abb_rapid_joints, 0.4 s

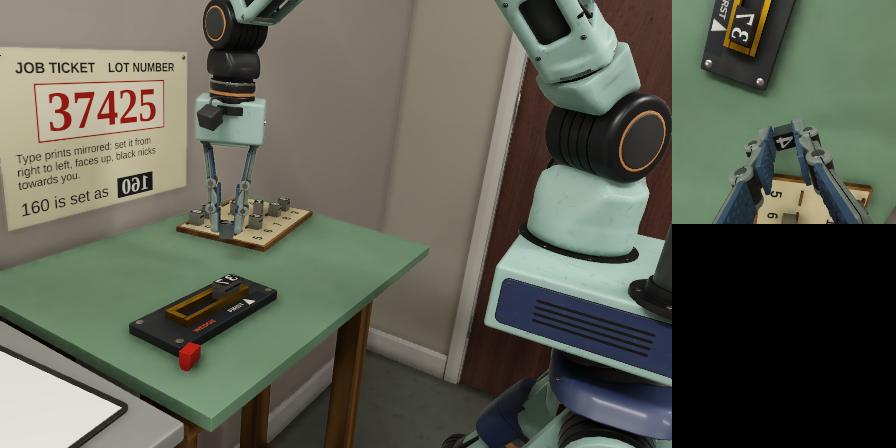R joints -52 42 -50 101 38 55 42, 511 133 89, 1 0 -100, 83 56 1, 20. Torso joints 366. Base. Camera 8 758 377, 42 -84 -33, -87 -48 10
MoveAbsJ [-51.7,41.7,-49.8,101.3,38.3,55.0,42.3], vmax, fine, tool0;
g_MoveTo 20.3;
Set_torso [366.3];
Set_base [0.0,0.0,0.0];

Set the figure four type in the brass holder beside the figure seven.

MoveAbsJ [-68.9,42.7,-55.1,105.6,42.9,54.7,77.4], vmax, fine, tool0;
g_MoveTo 10.5;
Set_base [-0.2,0.2,0.0];
